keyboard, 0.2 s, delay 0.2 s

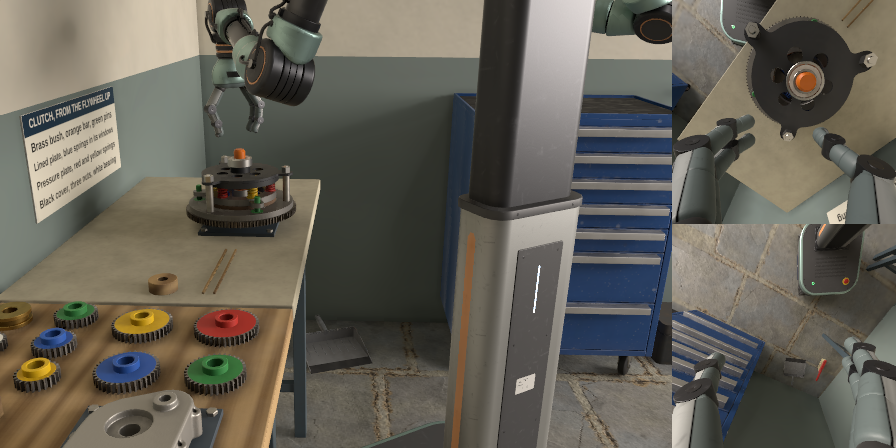R 420 227 1572, 0 100 0, -88 0 -48, 126, tips 0 -75 146, 12 74 147, -12 74 147. L -217 250 1378, 3 100 1, -79 3 -62, 64, tips 0 41 146, 12 -40 147, -12 -40 147. Base. Camera 455, 0 32 95, 100 -1 0

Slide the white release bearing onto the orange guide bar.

L> a8 r12 w40
